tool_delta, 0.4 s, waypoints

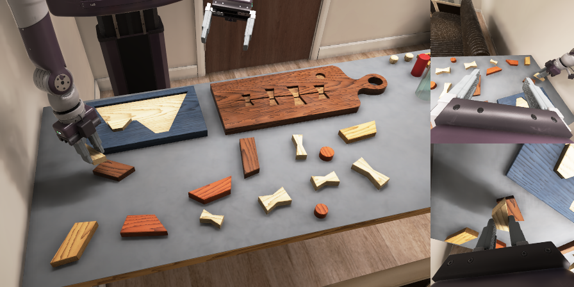R -321 732 616, 16 98 -12, 57 1 82, 29. L 20 519 799, -20 48 -86, -98 -9 18, 94. Base. Camera 828, -1 75 66, 100 1 0

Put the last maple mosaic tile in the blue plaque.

R480613499490500450472 L500500500500500500500
